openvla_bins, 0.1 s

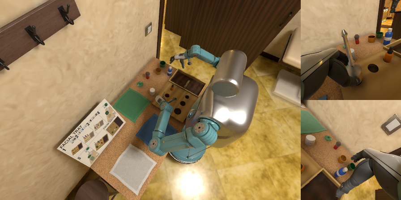R 228 -303 1312, -1 46 89, -88 -43 21, 96, tips 15 -12 123, 21 106 124, 4 106 125. L 102 -1 1296, 30 6 95, 78 56 -28, 45, tips 15 -16 124, 21 -76 126, 4 -75 125. Base. Camera 1223, 1 -46 -89

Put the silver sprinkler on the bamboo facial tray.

128 128 128 128 128 128 255 128 128 128 128 128 128 128 128 128 128 128 129 128 128 128 80 128 128 128 128 128 128 128 128 128 128 128 128
